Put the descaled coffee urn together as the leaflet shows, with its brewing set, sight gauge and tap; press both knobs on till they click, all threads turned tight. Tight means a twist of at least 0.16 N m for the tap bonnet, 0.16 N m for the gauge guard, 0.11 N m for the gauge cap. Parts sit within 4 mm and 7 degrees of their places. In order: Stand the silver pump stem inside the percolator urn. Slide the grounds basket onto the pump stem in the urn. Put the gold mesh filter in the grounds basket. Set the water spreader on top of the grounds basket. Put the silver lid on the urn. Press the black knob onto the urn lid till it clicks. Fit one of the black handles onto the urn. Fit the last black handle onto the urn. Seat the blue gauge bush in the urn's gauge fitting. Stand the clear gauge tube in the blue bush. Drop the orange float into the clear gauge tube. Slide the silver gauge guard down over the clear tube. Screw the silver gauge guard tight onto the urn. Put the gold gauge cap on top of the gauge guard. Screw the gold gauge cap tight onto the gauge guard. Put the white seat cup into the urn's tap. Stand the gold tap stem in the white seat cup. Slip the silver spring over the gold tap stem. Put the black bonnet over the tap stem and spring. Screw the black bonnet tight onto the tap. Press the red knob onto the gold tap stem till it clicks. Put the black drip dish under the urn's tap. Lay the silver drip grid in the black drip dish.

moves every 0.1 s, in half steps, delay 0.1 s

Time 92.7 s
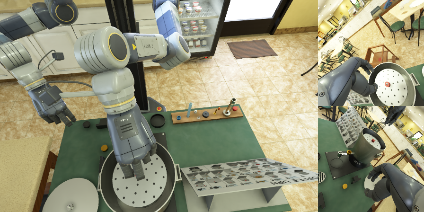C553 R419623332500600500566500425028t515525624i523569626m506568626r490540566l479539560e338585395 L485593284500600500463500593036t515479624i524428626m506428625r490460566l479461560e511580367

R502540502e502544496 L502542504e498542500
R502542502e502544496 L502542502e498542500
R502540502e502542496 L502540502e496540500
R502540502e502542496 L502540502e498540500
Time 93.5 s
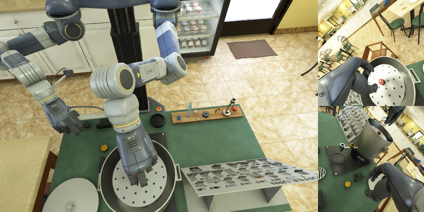C553 R419642332500600500566500425028t515525624i523569626m506568626r490540566l479539560e338605395 L485612284500600500463500593036t515479624i524428626m506428625r490460566l479461560e511600367

R502528502e500532496 L502528502e496528500
R502520502e500528496 L502520504e496524500
R502508502 L502510504
hold
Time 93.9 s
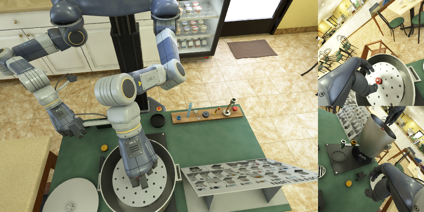C553 R419647332500600500566500425028t515525624i523569626m506568626r490540566l479539560e338610394 L485617284500600500463500593036t515479624i524428626m506428625r490460566l479461560e511605367

hold
hold
hold
R500504498t500496500i500504500m500505500 L505498507
R501506492500502500500 L511496511500504500500
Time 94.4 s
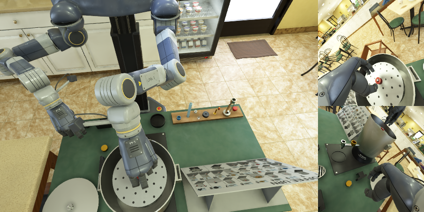C553 R419647331500600500566500425028t515525624i523569626m506568626r490540566l479539560e338611394 L485617284500600500463500593036t515479624i524428626m506428625r490460566l479461560e511606367

R500510482500506500500 L518494520500508500500
R497516472500508500500 L525490529500510500500
R494524457500512500500 L536486540500516500500
R492532443500516500500 L545482553500520502500
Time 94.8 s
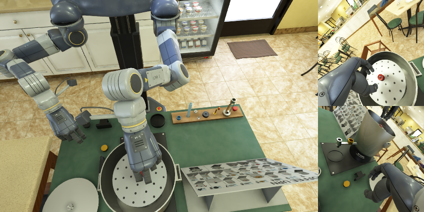C553 R418649327501600500564500423036t515521624i523572626m506573626r490540566l479539560e339612393 L489616288501600500468501595036t515479624i524428626m506428625r490460566l479461560e516608368

R489538430498520500500e521510470 L556478564500524502500
R488542422498522502500 L563476571502528500500
R487546416498524502500 L566478577502532500500
R487548410498526500500 L570480582502532500500
